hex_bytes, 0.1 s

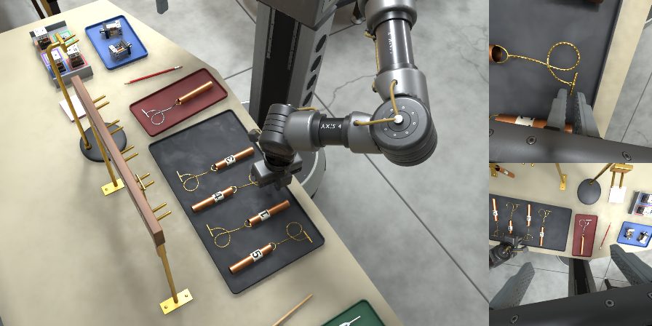R -169 594 720, 0 100 0, -81 0 59, 110. L 117 1061 578, 1 100 0, 90 0 44, 13. Base. Camera 1080, 4 85 52, 100 -4 0

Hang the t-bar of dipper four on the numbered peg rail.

8008008008008008000007FD7F780F800800800E21800800800
